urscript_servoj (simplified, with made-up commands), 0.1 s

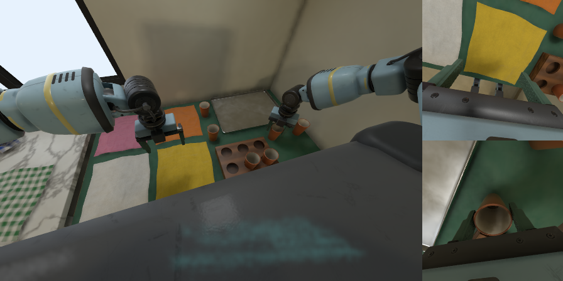R joints -59 126 30 86 108 -46 67, 456 -464 57, 0 -1 -100, -73 -68 1, 63. L joints 108 21 -101 102 -88 80 -100, 429 52 190, 0 0 -100, 0 -100 0, 110. Torso joints 491. Base. Camera 117 -21 605, 56 -17 -81, -29 -96 0
right: servoj([-1.0253, 2.2012, 0.5228, 1.5066, 1.8780, -0.8116, 1.1658])
right: rq_move(109)
left: servoj([1.8806, 0.3688, -1.7603, 1.7730, -1.5408, 1.3968, -1.7451])
left: rq_move(0)
set_torso([0.491])
set_base([0.000, 0.000, 0.0000])

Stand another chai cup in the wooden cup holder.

right: rq_move(112)
